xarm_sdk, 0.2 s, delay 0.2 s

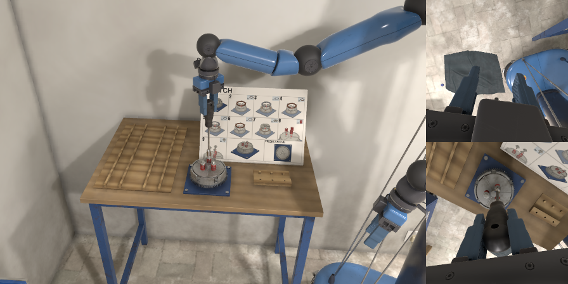R 718 -231 294, 0 0 -100, -82 -57 0, 31. L 286 215 144, 34 0 -94, -45 -88 -17, 50. Base. Camera 748 906 920, -3 -83 -56, -100 4 1
right.set_servo_cartesian([718.0, -231.5, 294.4, -180.0, -0.2, -55.4])
right.set_gripper_position(281)
left.set_servo_cartesian([286.2, 215.0, 143.8, -170.0, -17.4, -30.5])
left.set_gripper_position(449)
base.move(0.0, 0.0, 0.0)

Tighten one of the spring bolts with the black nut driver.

right.set_servo_cartesian([717.3, -231.3, 290.4, -180.0, -0.1, -61.2])
right.set_gripper_position(196)
left.set_servo_cartesian([286.1, 215.2, 143.8, -170.0, -17.4, -30.5])
base.move(0.0, -0.2, 0.0)
